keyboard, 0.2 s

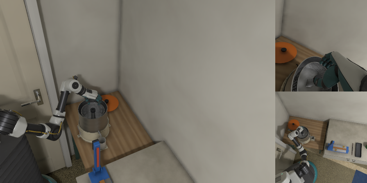R -213 1107 1102, 8 100 4, 96 -9 25, 51, tips 15 14 124, 21 80 125, 4 80 125, -13 79 122, -28 82 109. Base. Camera 1390, 5 67 74, 100 -8 0

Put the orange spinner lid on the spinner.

> d9 r13 w41 i5 e2 l1
